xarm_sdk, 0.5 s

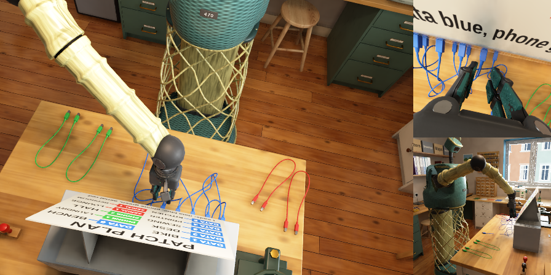R 759 -7 191, 11 -1 -99, -6 -100 0, 30. Base. Camera 1090 76 1146, -50 1 -86, -19 98 12
arm.set_servo_cartesian([758.6, -6.8, 191.1, 179.9, -6.2, -3.4])
arm.set_gripper_position(229)
base.move(0.0, 0.0, 0.0)

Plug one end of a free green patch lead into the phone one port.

arm.set_servo_cartesian([704.7, -73.6, 215.2, 179.8, -6.9, -36.0])
